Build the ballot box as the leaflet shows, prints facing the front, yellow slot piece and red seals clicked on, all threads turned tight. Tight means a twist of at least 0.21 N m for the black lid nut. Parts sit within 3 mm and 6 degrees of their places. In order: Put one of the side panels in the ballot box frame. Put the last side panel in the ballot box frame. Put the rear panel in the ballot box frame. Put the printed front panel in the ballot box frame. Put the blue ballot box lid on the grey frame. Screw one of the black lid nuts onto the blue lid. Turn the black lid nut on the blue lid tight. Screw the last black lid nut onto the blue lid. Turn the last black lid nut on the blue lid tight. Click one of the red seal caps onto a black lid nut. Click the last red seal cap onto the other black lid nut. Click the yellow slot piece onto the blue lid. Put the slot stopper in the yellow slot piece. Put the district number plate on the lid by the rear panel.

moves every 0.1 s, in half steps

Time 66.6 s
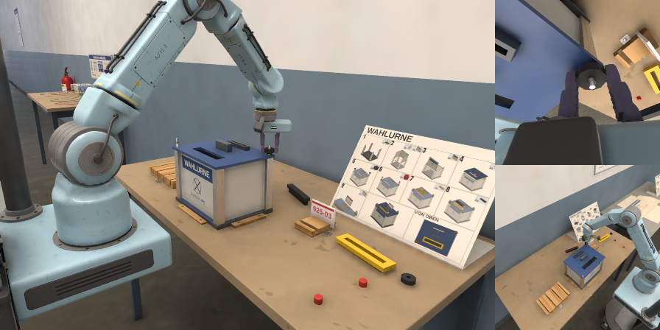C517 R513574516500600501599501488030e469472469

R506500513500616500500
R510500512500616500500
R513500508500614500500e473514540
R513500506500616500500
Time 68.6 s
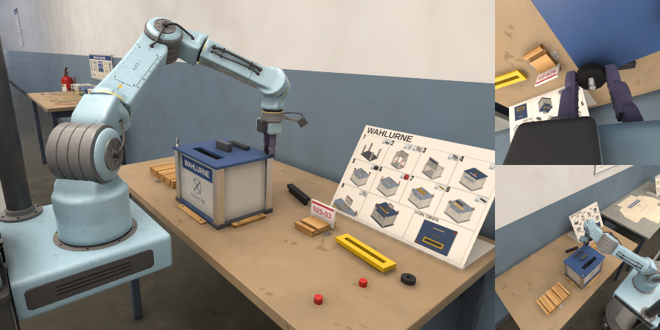C517 R518575512499600500470499595030e442495506

R496496497500520500510
hold
hold
hold
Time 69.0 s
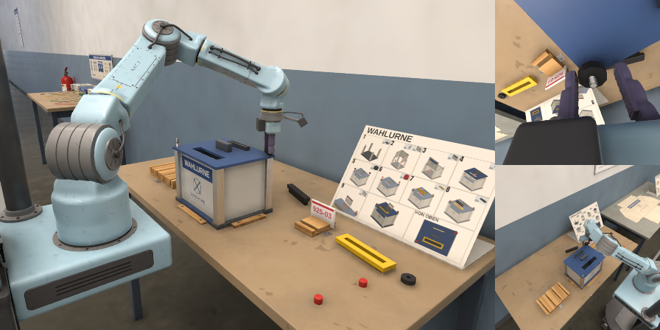C517 R517574511499600500478499598040e441496507

R500502502
R504502499500484500500
R509502495500460500500
R512500498500428500500
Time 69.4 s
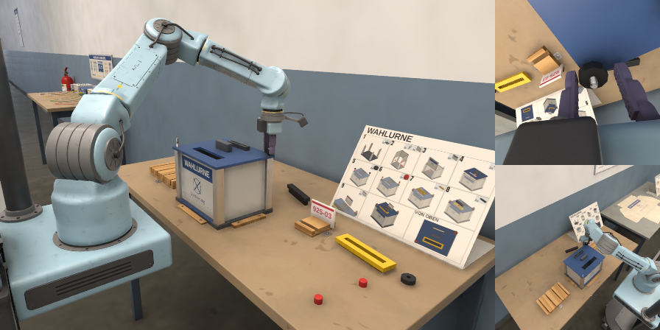C517 R518575511499600500465499593040e443494505

R513498506500402500500
R514500512500388500500
R512500514500384500500
R507500517500382500500
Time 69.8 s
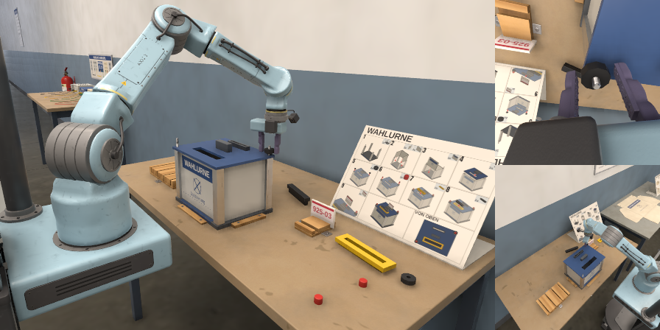C517 R521575513499600500408499539040e450487498

R503500519500382502500
R499500520500384502500
R495500519500384500500
R491500517500382500500
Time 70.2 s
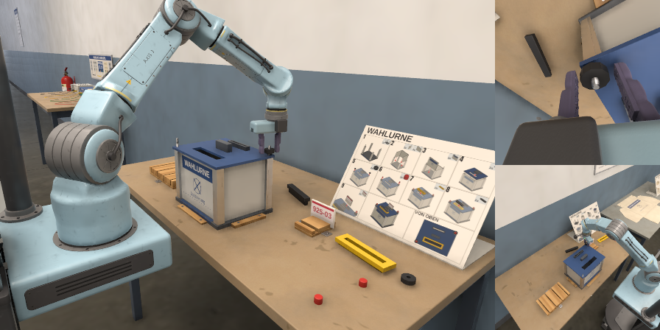C517 R521575517499600500408499462040e456482490

R488500514500384500500
R486500512500384500500
R483500507500384500500
R481500503500384500500
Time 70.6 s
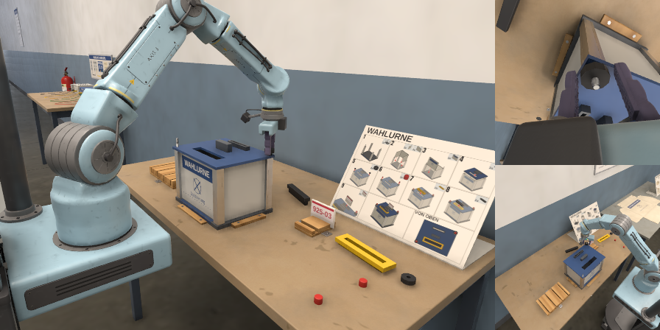C517 R518575520500600500483500401040e461478483

R480500499500382500500
R481500495500384500500
R483500491500384500500
R486500488500384500500e515488468
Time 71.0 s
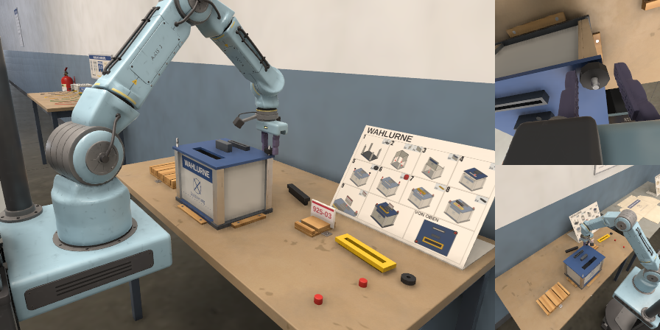C517 R514574519500600501566501425040e465474475

R488500484500384500500
R493502483500384500500
R497500481500384500500
R501500482500386500500
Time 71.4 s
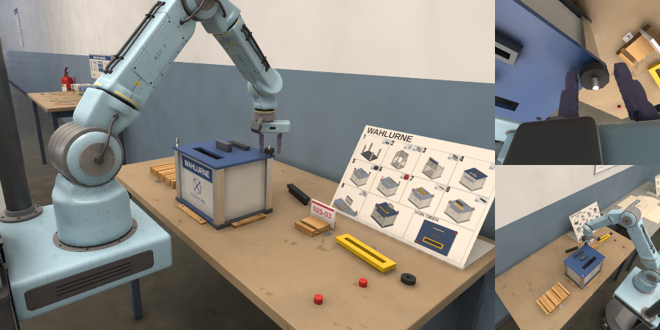C517 R512575515499600501600501506040e470472467

R505500483500388500500
R509500483500390500500
R510500485500390500500
R514502490500390500500
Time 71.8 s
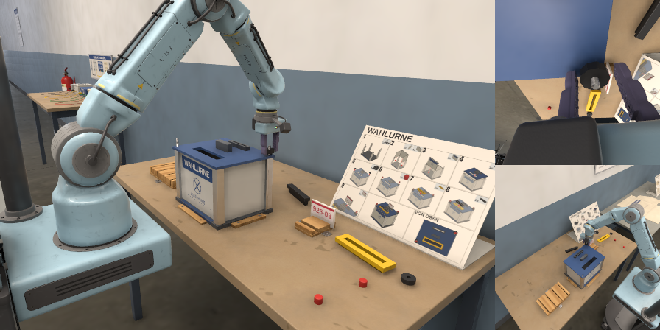C517 R514574512499600501562500579040e476472459

R515502492500390500500
R517500495500400500500
R512500500500418500500
R510500504500442500500
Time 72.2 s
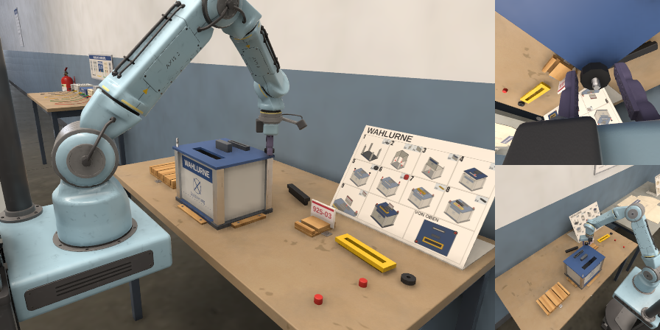C517 R517574511499600500498499600040e483475454

R505500505500470500500
R502500502500492500460
hold
hold
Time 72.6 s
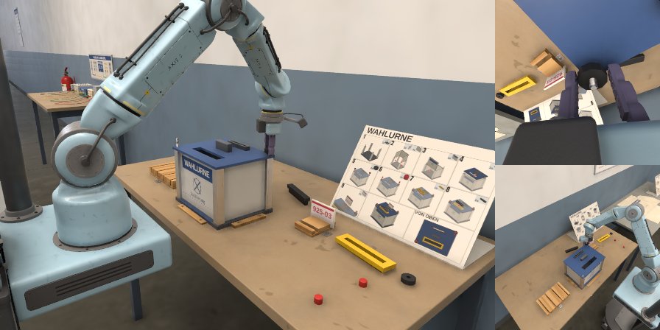C517 R518574511499600501478499597031e484476453

hold
hold
hold
hold
hold
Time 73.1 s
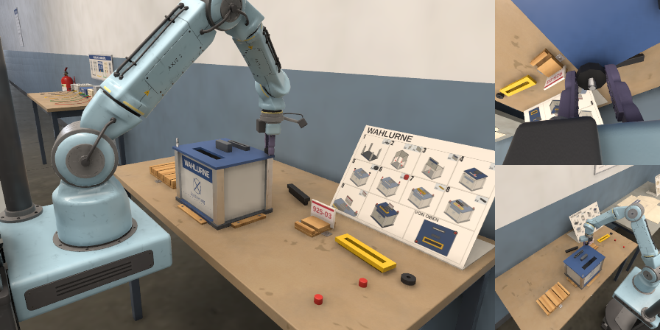C517 R518574512499600501478499598030e484476453

R496500499500526502500
R492500501500556502500
R489500502500582500500
R487498504500602500500
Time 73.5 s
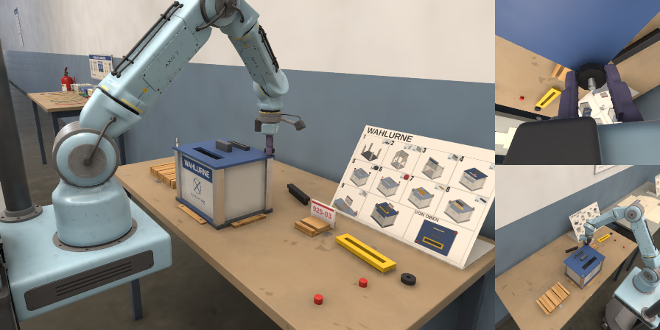C517 R516574512499600500525500597030e481474456

R487498508500610500500
R488498510500612500500
R490498513500610500500
R494498513500612500500
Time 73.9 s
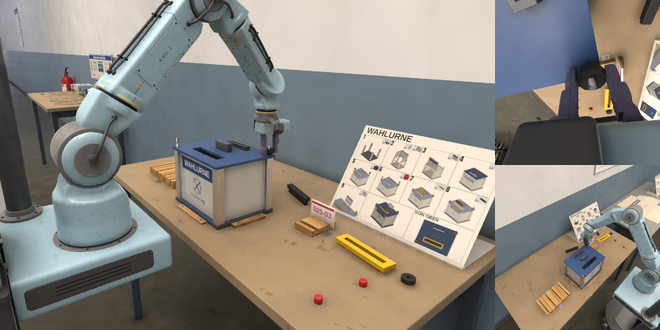C517 R513575513499600501584500553030e474473462

R497498516500612500500e467498539
R499498516500614500500
R503498517500616500500
R506498515500616500500
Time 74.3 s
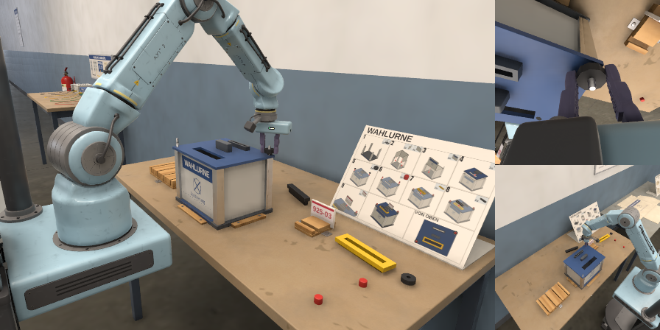C517 R513575517499600500591501459030e468473471

R510496514500618500500
R513496510500616500500
R515496508500616500500
R515496505500618500500
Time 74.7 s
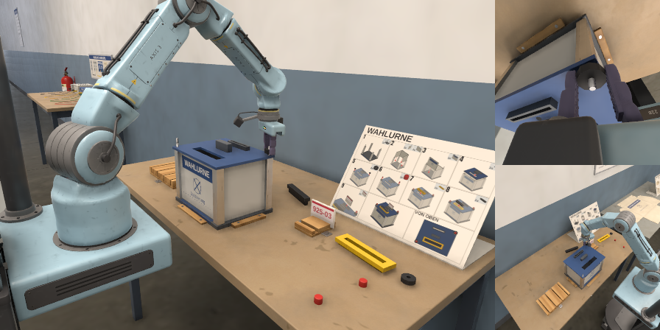C517 R516575519499600500525501403030e463475478

R516496501500618500500
R517496497500616500500
R515496494500616500500
R514496490500616500500
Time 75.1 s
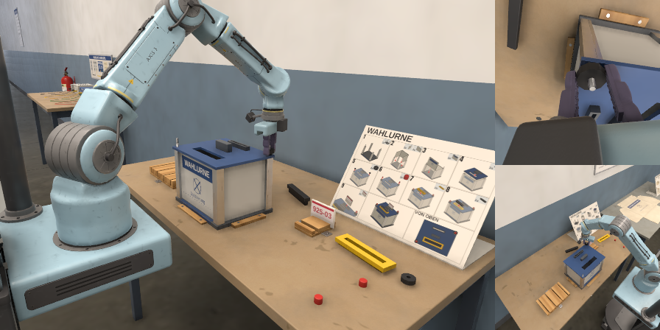C517 R519575519499600500449500414030e459479486

R512496488500618500500e474520536
R508496485500618500500
R505496485500616500500
R501496484500616500500
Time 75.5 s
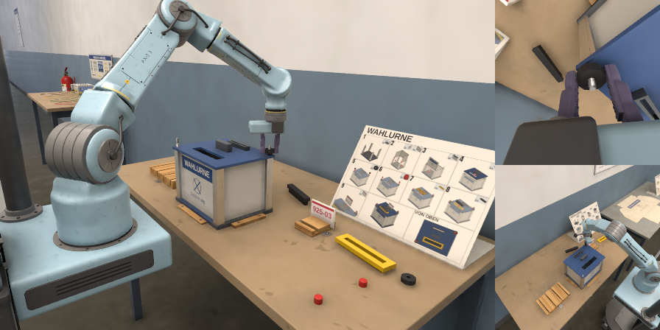C517 R520575516499600500400499497030e453484493

R499494484500618500500
R494494485500616502500
R490494486500616500500
R488494488500614500500
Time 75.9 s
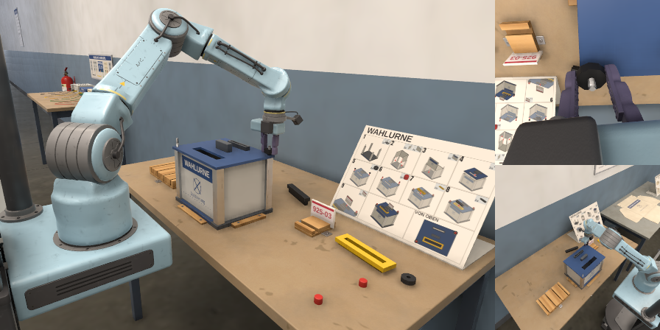C517 R519575513499600500435499576030e446490501

R489494492500600502500
R490494496500576500500
R494494497500546500500
R496494499502518500510
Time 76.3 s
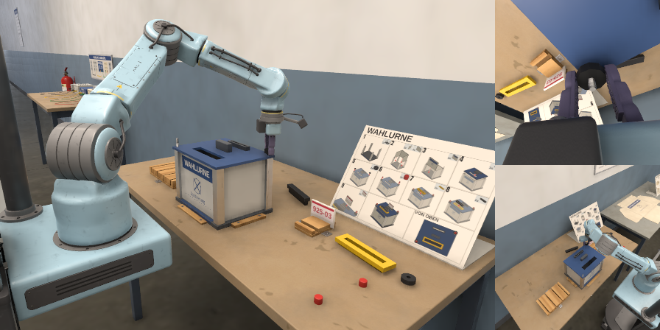C517 R518575512499600500478499598030e442496506

hold
R498496500
hold
R500502500
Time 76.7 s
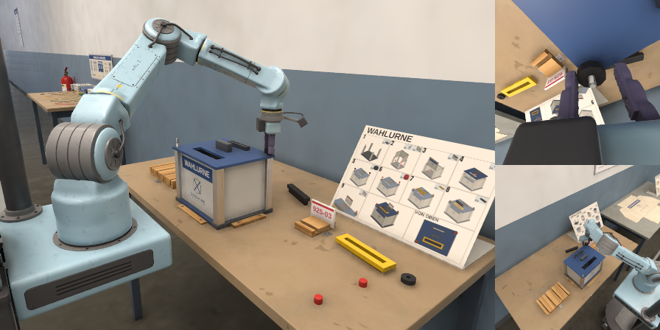C517 R517574512499600501479499598040e442495506

R502502498498480500500
R509502495498456500500
R514500498500426500500
R515500506500400500500
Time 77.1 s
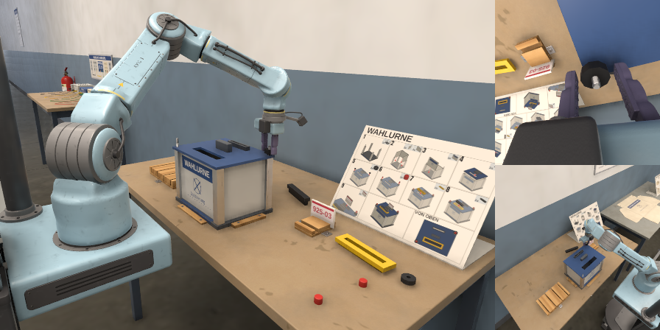C517 R519575511499600500448499586040e445492503

R514500512500386500500
R512500516500384500500
R507498517500384500500
R503500519500382500500
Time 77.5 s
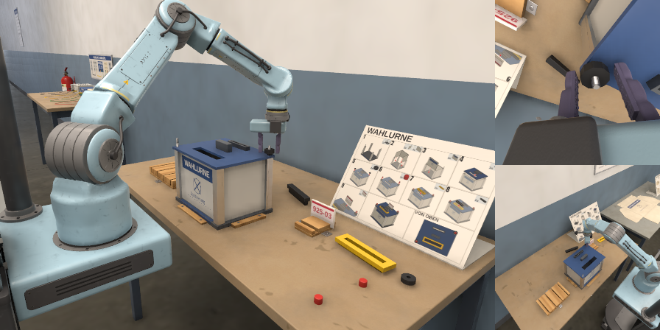C517 R521575515500600500400500503040e452485495

R499500518500382500500
R495500517500384500500
R489500517500384500500
R487500516500382500500
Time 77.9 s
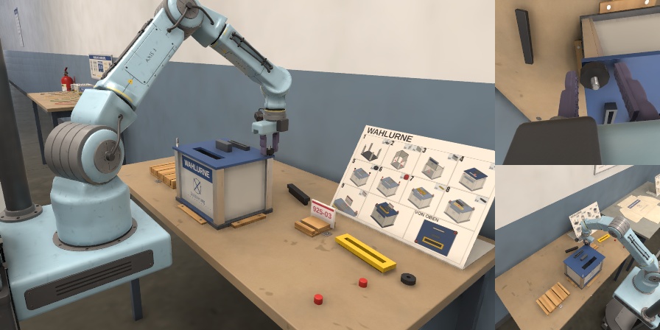C517 R520575519500600501435500424040e458480488

R486500512498384500500
R483500507498384500500e512486474
R479500503500384500500e513484472
R480500499500384500500
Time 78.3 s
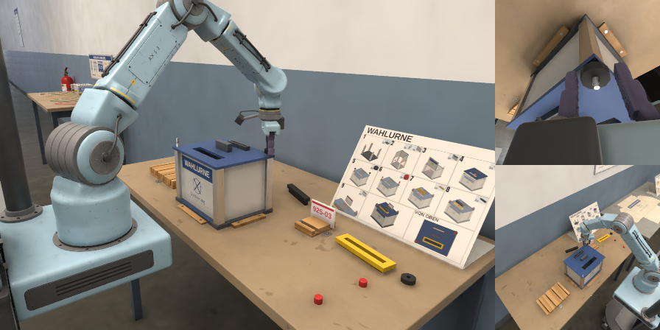C517 R516575520500600500508500400040e461477481

R483500493500386500500
R483500491500384500500
R486500488500384500500
R488500484500384500500
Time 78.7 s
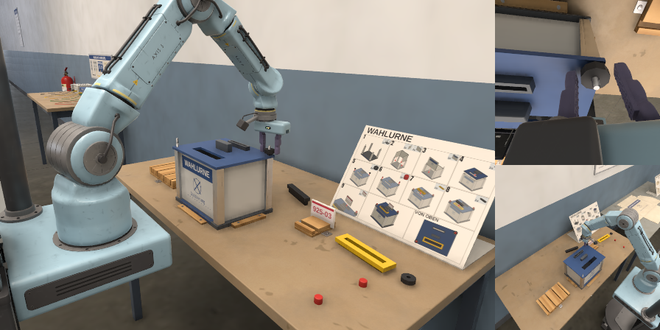C517 R513575518500600501588501453040e466473473

R493500481500384500500
R497500481500384500500
R501500482500384500500
R505500483500388500500
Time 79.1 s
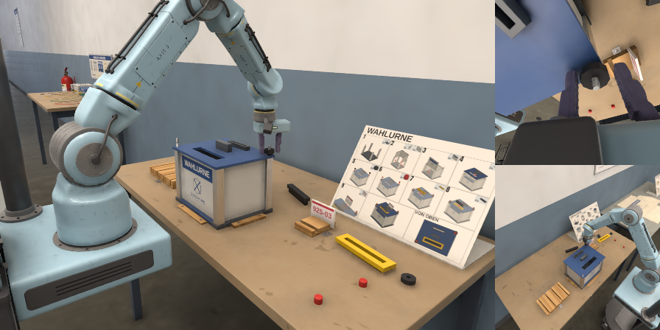C517 R512574514499600501592500539040e472472465

R509500483500390500500
R512502486500390500500
R514502490500390500500
R515500492500392500500
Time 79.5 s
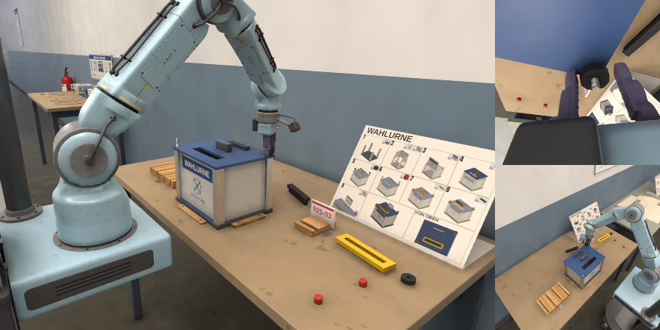C517 R515575511499600501532500595040e479473457

R515500496500402500500
R514500500500418500500
R510500504500444500500
R503500505500474500500
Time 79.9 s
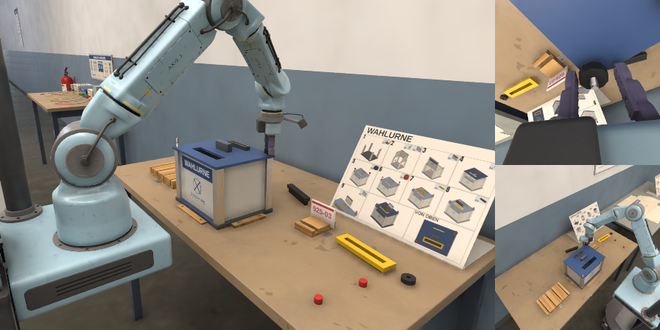C517 R518574511499600501479499598040e484476453

R499502504500494500460
hold
R500500500
hold
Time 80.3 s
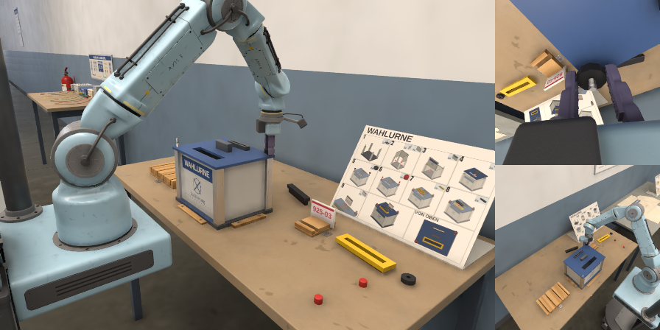C517 R517575512499600500478499598030e484476453

hold
hold
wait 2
R498500500500526500500
R494500501500554500500
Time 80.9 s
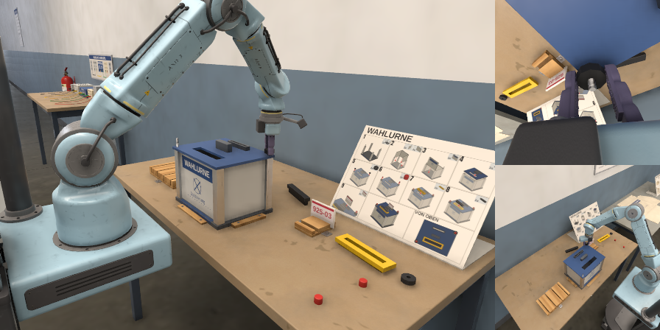C517 R517575512499600501486499599030e484476454

R489500502500580500500
R487500504502598500500e467486527
R489500506502606500500
R489500508500610500500
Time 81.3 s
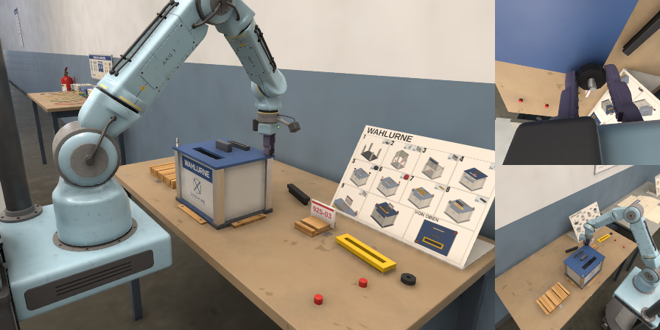C517 R515575512499600501553500585030e478473459

R492500511500612500500
R494498513502612500500
R496498514500614500500
R500498514500616500500
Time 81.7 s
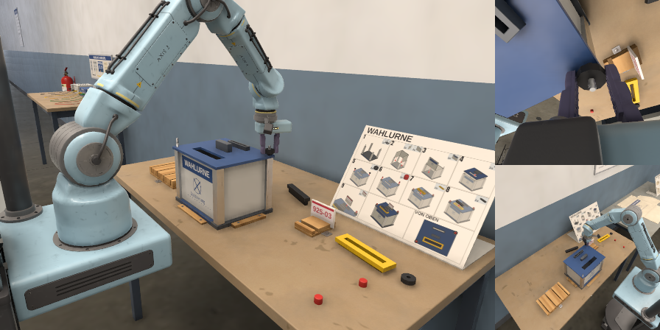C517 R513575515499600501596500526030e471472466

R504498515500616500500
R506498513500618500500
R508498511500618500500
R511498510500616500500
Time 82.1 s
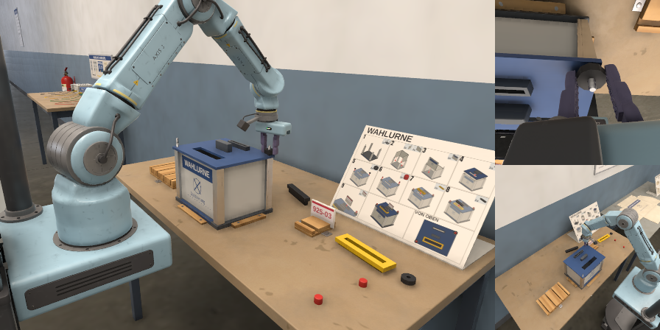C517 R514575518500600501574501432030e466474474

R513498506500616500500
R514498504500616500500
R516498501500618500500
R515498496500618500500e476518539
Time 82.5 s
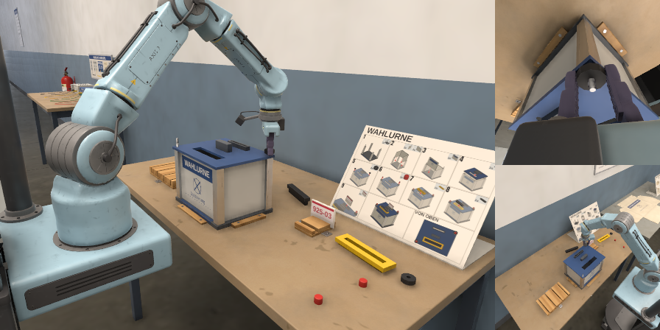C517 R517575519500600500493500400030e461477482

R513498494500616500500
R511496492500616500500
R510496489500616500500
R508496487500616500500
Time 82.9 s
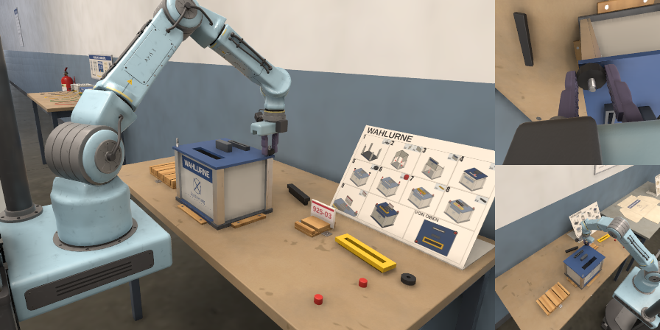C517 R520575517499600500418500443030e456481489

R505496485500616500500
R501496484500616500500
R498496486500618500500
R494496485500618500500
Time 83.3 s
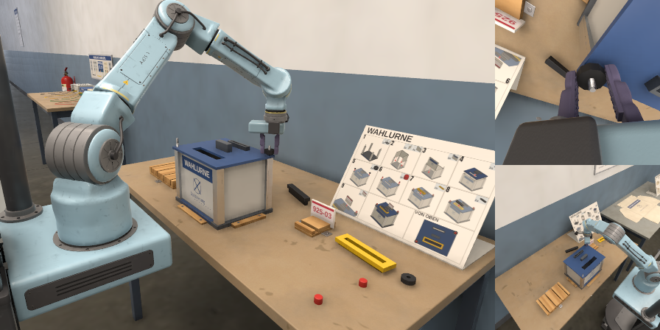C517 R520575515499600500401499516030e451486496

R492496487500618500500
R490496488500616500500
R489496492500602500500
R491494494500578500500
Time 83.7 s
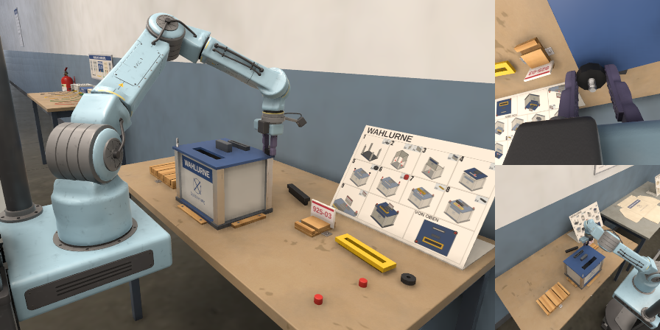C517 R518576512499600500457499590030e444493504

R494494497500548500500
R498494498500518500510
hold
hold
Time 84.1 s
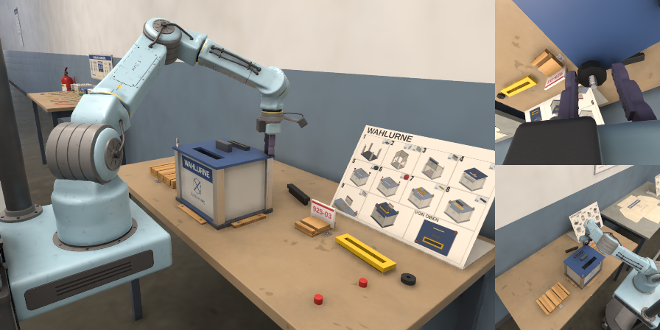C517 R518575512499600501478499598040e442495506

hold
hold
R502502498500484500500
R507502497500460500500
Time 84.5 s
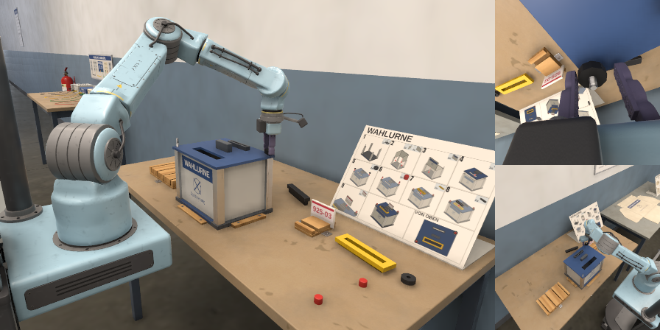C517 R518575512499600501473499596040e442494505

R512500498500430500500
R515500505500402500500
R514500512500388500500
R512500516500384500500
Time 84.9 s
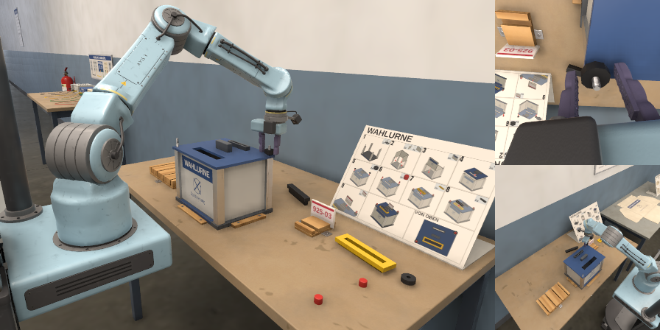C517 R521575513499600500413499549040e449488499

R507500517500382500500
R503500519500382500500
R499500520500382500500
R495500517500384500500e520484475
